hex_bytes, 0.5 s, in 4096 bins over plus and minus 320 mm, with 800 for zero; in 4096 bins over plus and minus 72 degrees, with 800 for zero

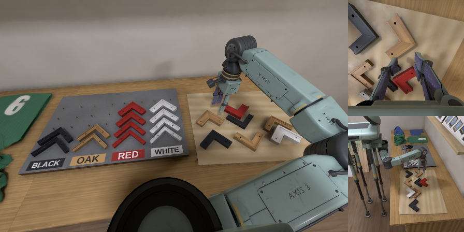R 204 441 439, -1 100 0, -23 0 97, 42. Base. Head -8 50. Camera 526, 0 77 64, 100 0 0

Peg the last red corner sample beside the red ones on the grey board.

50D7CF84380B8024EAA73800800800800800
